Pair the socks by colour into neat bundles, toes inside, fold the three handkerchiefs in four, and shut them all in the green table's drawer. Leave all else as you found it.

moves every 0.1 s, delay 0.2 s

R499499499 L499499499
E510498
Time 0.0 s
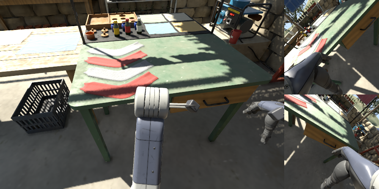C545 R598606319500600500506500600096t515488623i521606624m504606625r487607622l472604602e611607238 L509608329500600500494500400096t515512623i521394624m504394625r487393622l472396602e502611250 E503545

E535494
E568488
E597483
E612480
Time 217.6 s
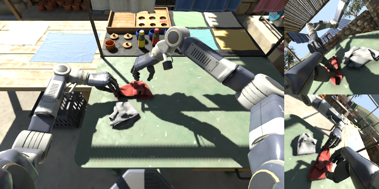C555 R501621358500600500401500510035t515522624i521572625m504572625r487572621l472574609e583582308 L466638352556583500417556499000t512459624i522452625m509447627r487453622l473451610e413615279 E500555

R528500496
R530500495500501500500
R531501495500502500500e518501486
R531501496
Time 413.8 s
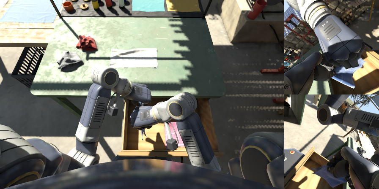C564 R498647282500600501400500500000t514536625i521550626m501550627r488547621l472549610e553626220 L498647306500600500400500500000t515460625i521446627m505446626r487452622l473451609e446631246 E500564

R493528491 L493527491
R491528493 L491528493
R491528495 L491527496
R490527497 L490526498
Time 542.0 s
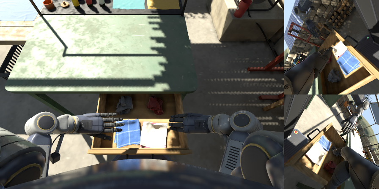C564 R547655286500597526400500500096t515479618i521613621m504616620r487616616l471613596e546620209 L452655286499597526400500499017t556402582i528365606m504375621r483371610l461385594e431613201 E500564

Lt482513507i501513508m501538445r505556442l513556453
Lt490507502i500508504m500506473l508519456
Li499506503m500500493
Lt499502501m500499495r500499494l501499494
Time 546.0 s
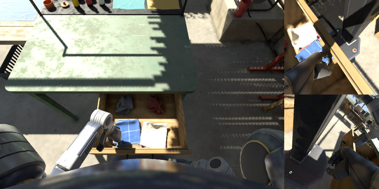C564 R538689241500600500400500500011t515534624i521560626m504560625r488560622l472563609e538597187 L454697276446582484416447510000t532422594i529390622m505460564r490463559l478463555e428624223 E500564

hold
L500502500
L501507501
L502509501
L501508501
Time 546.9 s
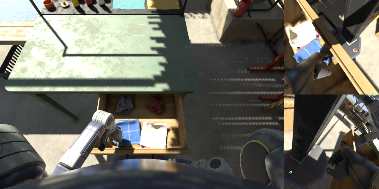C564 R538689241500600500400500500011t515534624i521560626m504560625r488560622l472563609e538597187 L454701277446583484416447510000t532422594i530392622m505460564r490463559l478463555e429625225 E500564

L498502500
L497502501i498497499
L495502502i498497499
L494502503
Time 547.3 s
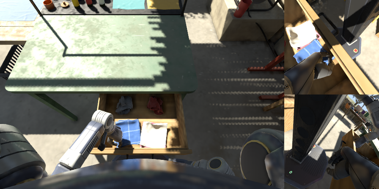C564 R538689241500600500400500500011t515534624i521560626m504560625r488560622l472563609e538597187 L454701277447583484415448510000t532422594i530391621m505460564r490463559l478463555e429625225 E500564

L493502504i497499500
L492502504i496501501
L492502504i495502501
L493502504
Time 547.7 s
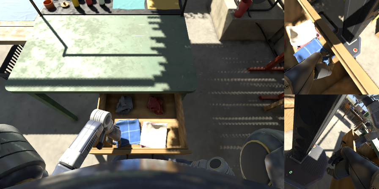C564 R537689241500600500400500500011t515534624i521560626m504560625r488560622l472563609e538597187 L452701278447583483415448511000t532422594i531386620m505460564r490463559l478463555e430625225 E500564

L493502504i494504502
L494502503i495505502
L496502502i495506502
Li495506503
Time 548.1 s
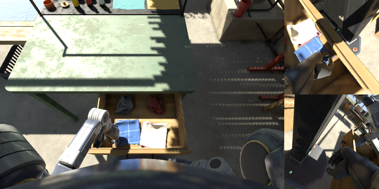C564 R537689241500600500400500500011t515534624i521560626m504560625r488560622l472563609e538597187 L450701279447583483415448511000t532422594i530386620m505460564r490463559l478463555e430625225 E500564

L497502501i496506502
hold
Li497505502
Li499503501
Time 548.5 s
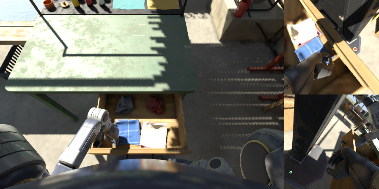C564 R537689241500600500400500500011t515534624i521560626m504560625r488560622l472563609e538597187 L449701280447583484415448510000t532422594i527391622m505460564r490463559l478463555e431625225 E500564

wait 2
L498501499i500502501
L498500499
L498499500i500501500
L499497500
L501495500i501498499
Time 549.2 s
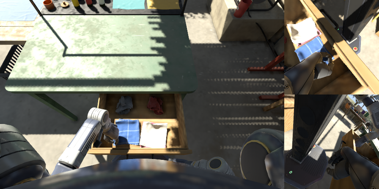C564 R538689240500600500400500500011t515534624i521560626m504560625r488560622l472563609e538597187 L449701280446583484416447510000t532422594i527393622m505460564r490463559l478463555e431625225 E500564

L501494499i502497499
L501494499
L502493500
L502492501
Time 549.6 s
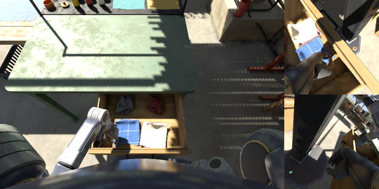C564 R538689240500600500400500500011t515534624i521560626m504560625r488560622l472563609e538597187 L449698279446582484416447510000t532422594i528391622m505460564r490463559l478463555e430625225 E500564

L502491501
L503489500500500499500
L504488500500499496500
L505486501500499494500
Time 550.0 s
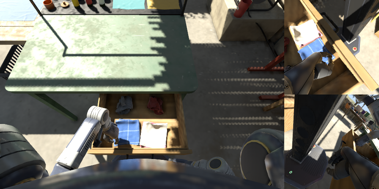C564 R538689240500600500400500500011t515534624i521560626m504560625r488560622l472563609e538597187 L450695280446582484416447510000t532422594i529390621m505460564r490463559l478463555e430625224 E500564

L505484502501499492500
L505482502501498491500
L503481502501498491500
L501480502502499491500
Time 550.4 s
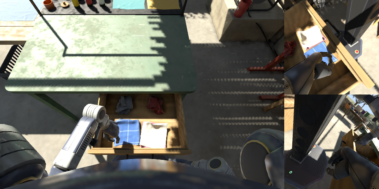C564 R538689240500600500400500500011t515534624i521560626m504560625r488560622l472563609e538597187 L453688280455588484411456508000t532422594i529390621m505460564r490463559l478463555e430624222 E500564

L500477501503499491500
L499475501504499491500
L499474502505499490500
L499475502505498490500
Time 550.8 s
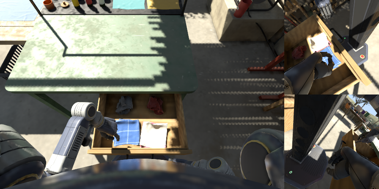C564 R538689240500600500400500500011t515534624i521560626m504560625r488560622l472563609e538597187 L454679281468594487405469505000t532422594i529390621m505460564r490463559l478463555e430623218 E500564

L498476501505499491500
L497477501506499493500e499495491
L495479501506499493500e499495491
L492481501506500493500
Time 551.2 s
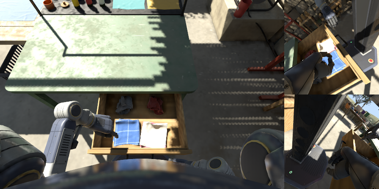C564 R538689241500600500400500500011t515534624i521560626m504560625r488560622l472563609e538597187 L453667282482598495402482501000t532422594i529390621m505460564r490463559l478463555e431621214 E500564

L489483500505500494500
L487484501505500495500
L487486500506501495500
L487487500506501496500
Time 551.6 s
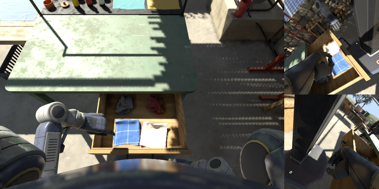C564 R538689241500600500400500500011t515534624i521560626m504560625r488560622l472563609e538597187 L450660283491600503400491499000t532422594i529390621m505460564r490463559l478463555e432619211 E500564

L487489500505500497500
L488490500504500497500e500499499
L491493500503500498500e497498499
Le497499500
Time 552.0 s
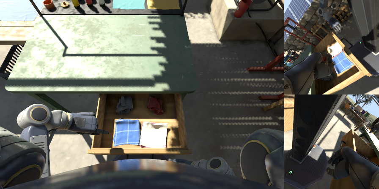C564 R538689241500600500400500500011t515534624i521560626m504560625r488560622l472563609e538597187 L444653283498599513400499499000t532422594i529390621m505460564r490463559l478463555e434619209 E500564

hold
hold
hold
R500500502
